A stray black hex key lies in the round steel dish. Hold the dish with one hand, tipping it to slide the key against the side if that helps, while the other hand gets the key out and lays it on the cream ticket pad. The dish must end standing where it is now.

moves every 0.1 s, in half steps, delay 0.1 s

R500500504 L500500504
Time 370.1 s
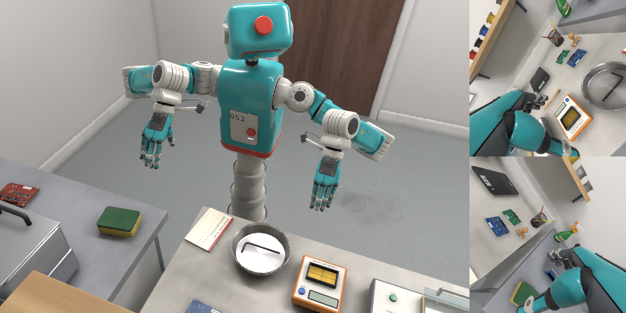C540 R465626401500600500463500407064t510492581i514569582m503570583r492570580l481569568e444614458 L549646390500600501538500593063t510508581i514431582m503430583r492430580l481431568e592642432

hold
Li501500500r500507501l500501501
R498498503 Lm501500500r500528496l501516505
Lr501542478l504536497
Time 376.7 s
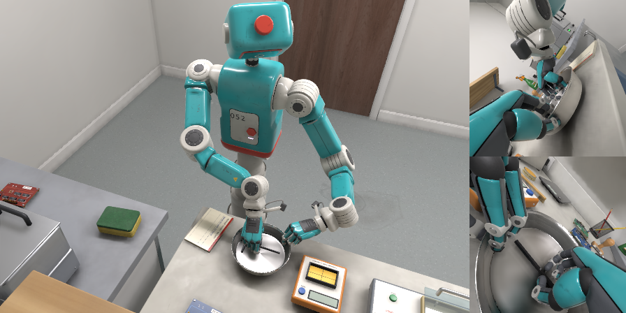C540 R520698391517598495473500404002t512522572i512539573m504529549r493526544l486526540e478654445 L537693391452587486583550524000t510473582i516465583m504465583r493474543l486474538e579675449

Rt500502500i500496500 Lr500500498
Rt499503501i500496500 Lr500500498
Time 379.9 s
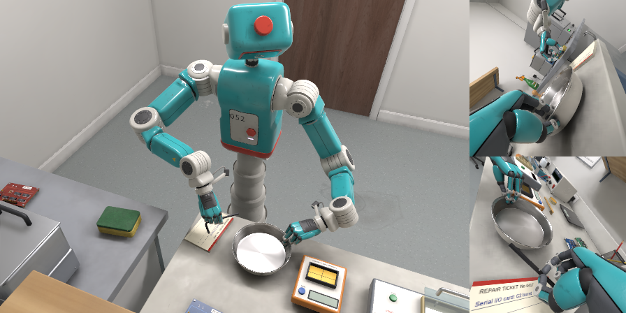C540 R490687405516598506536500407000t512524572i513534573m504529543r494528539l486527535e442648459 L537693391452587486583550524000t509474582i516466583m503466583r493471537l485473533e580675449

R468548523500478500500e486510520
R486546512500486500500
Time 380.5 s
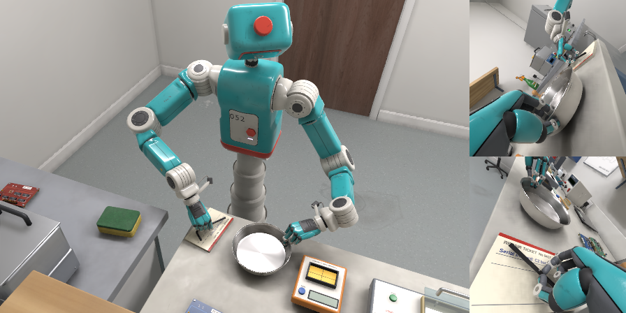C540 R486699407516598508547500412000t512524572i513534573m504529543r494528539l486527535e441652462 L537693391452587486583550524000t509474582i516466583m502466583r493471537l485473533e580675449

hold
hold
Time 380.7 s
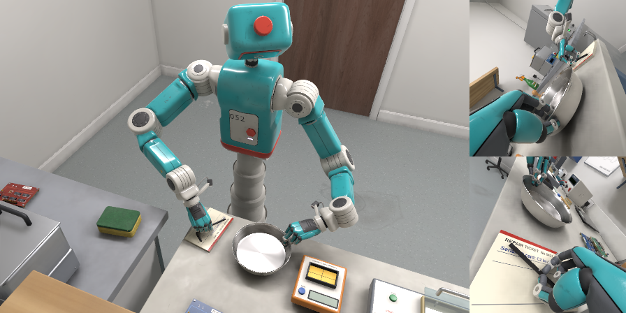C540 R486699407516598508547500412000t512524572i513534573m504529543r494528539l486527535e441652462 L537693391452587486583550524000t509474582i516466583m502466583r493471537l485473533e580675449

hold
hold
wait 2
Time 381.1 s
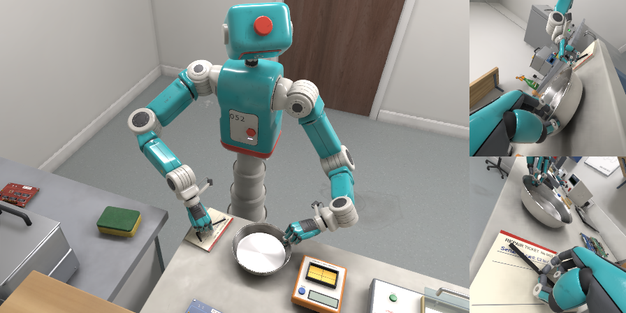C540 R486699407516598508547500412000t512524572i513534573m504529543r494528539l486527535e441652462 L537693391452587486583550524000t509474582i516466583m502466583r493471537l485473533e580675449

R501500503
hold
R501498503
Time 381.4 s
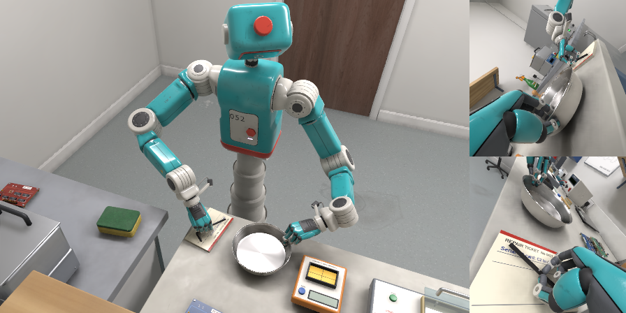C540 R486699407516598508547500412000t512523572i513534573m504529543r494528539l486527535e441652462 L537693391452587486583550524000t509474582i516466583m502466583r493471537l485473533e580675449

hold
Rt501502500i500498499 Lt501493498i499504499m501503499
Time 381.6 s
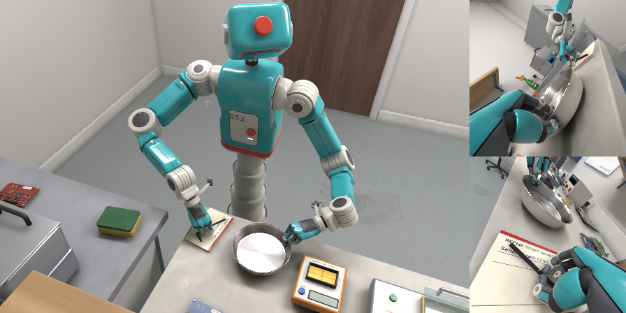C540 R486699407516598508547500412000t512523572i513534573m504529543r494528539l486527535e441652462 L537693391452587486583550524000t509474582i516466583m502466583r493471537l485473533e580675449

Rt499500500i500499500 Lt499500500i500501500m500501500
Rt500498500i500502500 Lt500502500i500498500m499498500
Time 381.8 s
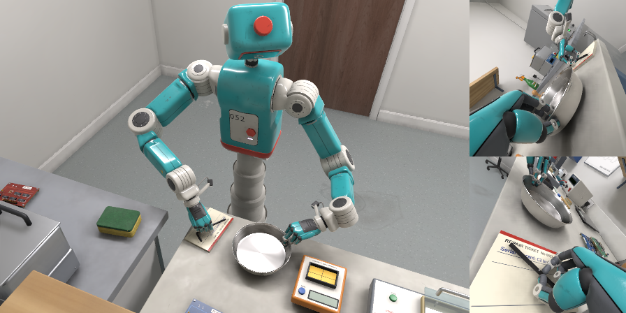C540 R486699407516598508547500412000t512523572i513534573m504529543r494528539l486527535e441652462 L537693391452587486583550524000t509474582i516466583m503466583r493471537l485473533e580675449

Rt500495500i500505500 Lt500504500i500496500m499496500
R501500503t500492500i499511499m500500501r500500501l500500501 Lt500510500i500487500m499488499r500500501l500500501
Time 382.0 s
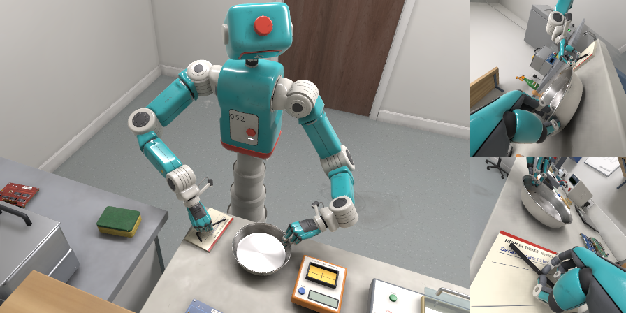C540 R486699407516598508547500412000t511522572i513535573m504529543r494528539l486527535e441652462 L537693391452587486583550524001t509476582i516465584m502464583r493471537l485473533e580675449

Rt500495500i499509500m500500503l500500502 Lt501511500i500485498m501489499r500502502l500501502
Rt500498500i499505500m500500504r500500502 Lt501507500i500488499r500501503l501501504
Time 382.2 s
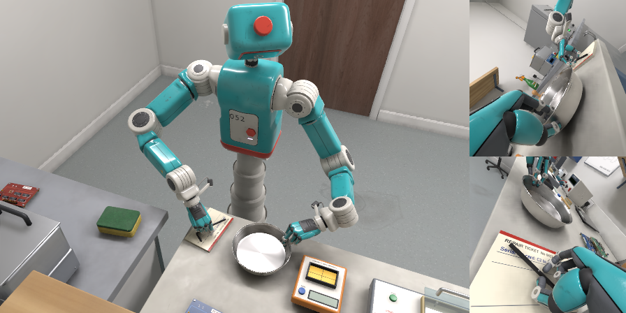C540 R486699407516598508547500412008t511518572i512542573m504529544r494528539l486527536e441652462 L537693391452587486583550524012t509481582i516459584m502458583r493472537l485473534e580675449

Rm500500504l500500502 Lt501502500i500496499m502497500r500501505l501501503
Li500501500
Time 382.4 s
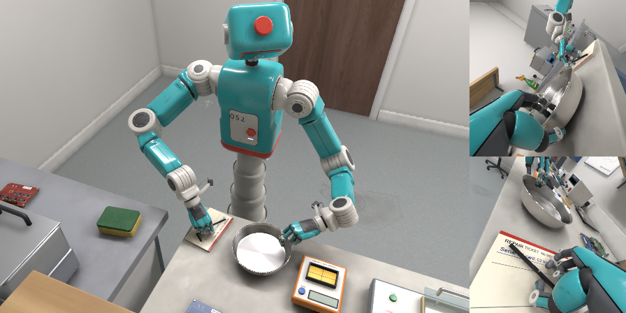C540 R486699407515598508547500412010t511517572i512544573m504529547r494528541l486527537e441652462 L537693391452587486583550524023t510486582i516451583m503453582r493473539l486474536e580675449

Rr500500501 Ll500500501
R500490504l500500501 L502488504l500500501
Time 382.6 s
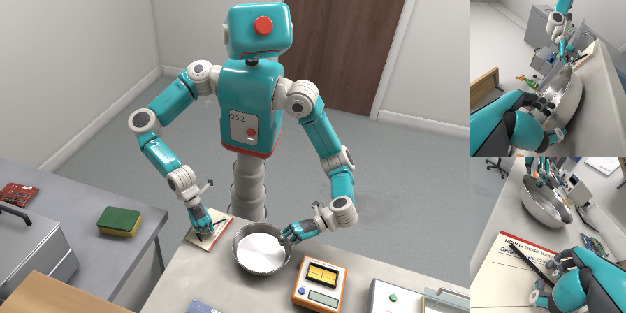C540 R486699407515598508547500412010t511517572i511544573m504529548r494528541l486527538e441652462 L537693391452587486583550524023t510485582i516452583m504453583r494473542l486474537e580675449

R500472504m500500501r500500501 L508468507r500500501l500500501
R499454509r500499502l500499501 L515454523l500500501
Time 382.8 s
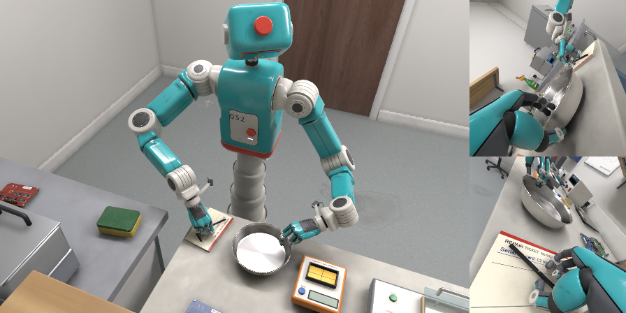C540 R486698407515598508547500412010t511517572i511544573m504529548r494528542l486527538e440651462 L538691391452587486583550524022t510485582i516453583m504453583r494473543l486474538e581674449

R499438518 L518452548l500500501
R499430537 L520454568
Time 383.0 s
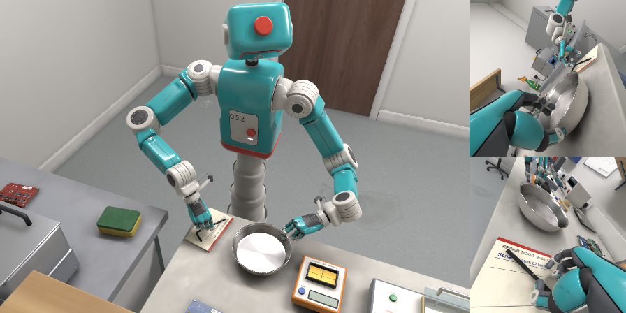C540 R486693408516598508547500412010t511517572i511544573m504529549r494527543l486526539e439648463 L540686394452587486583550524022t510485582i516453583m504453583r494473543l486474538e584673453

R498432559 L518458580
R498442571 L517464582
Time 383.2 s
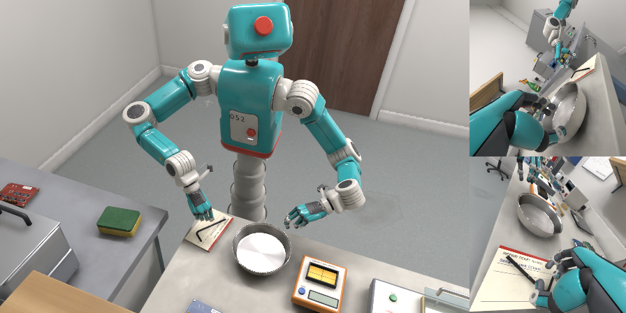C540 R486685412515598508547500412010t511517572i511544573m504529549r494527543l486526539e435645467 L542681402452587486583550524022t510485582i516453583m504453583r494473543l486474539e587672460

R498450571 L516468575
R498464555 L512476554
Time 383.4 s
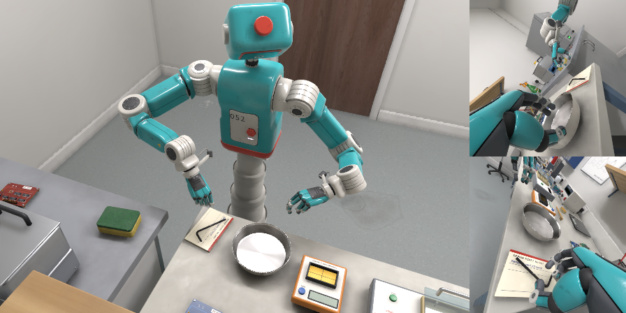C540 R486679420515598508547500412010t511517572i511544573m504529549r494527544l486526539e432643471 L544677410452587486583550524022t510485582i516453583m504453583r494473543l486474539e588672467

R498482527 L505488526
hold
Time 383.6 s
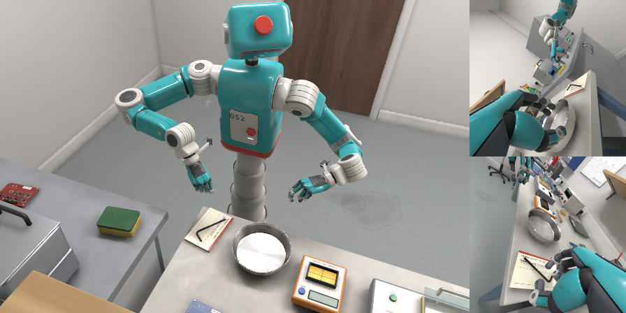C540 R486676425516598508547499412010t511517572i511544573m504529549r494527544l486526539e431642473 L545675415452587486583550524022t510485582i516453583m504453583r494473543l486474539e589671470

hold
hold
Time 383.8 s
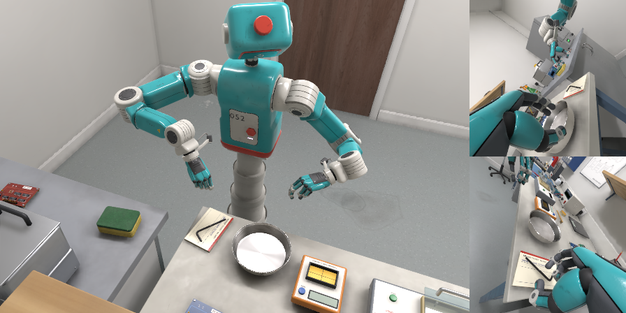C540 R485676425516598508547500412010t511517572i511544573m504529549r494527544l486526539e431642473 L545675415452587486583550524022t510485582i516453583m504453583r494473543l486474539e589671470

hold
hold
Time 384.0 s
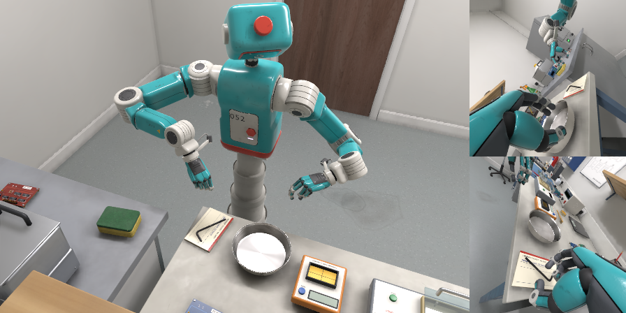C540 R485676425516598508547500412010t511517572i511544573m504529549r494527544l486526539e431642473 L545675415452587486583550524022t510485582i516453583m504453583r494473543l486474539e589671470

hold
hold
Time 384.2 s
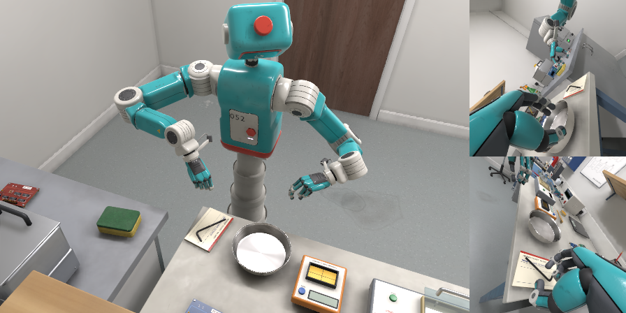C540 R485676425516598508547500412010t511517572i511544573m504529549r494527544l486526539e431642473 L545675415452587486583550524022t510485582i516453583m504453583r494473543l486474539e589671470

hold
hold
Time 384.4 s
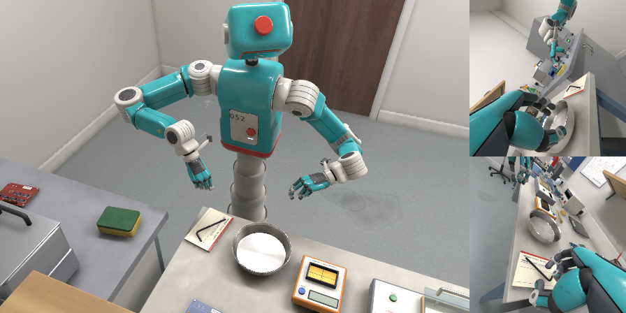C540 R485676425516598508547500412010t511517572i511544573m504529549r494527544l486526539e431642473 L545675415452587486583550524022t510485582i516453583m504453583r494473543l486474539e588671470

hold
hold
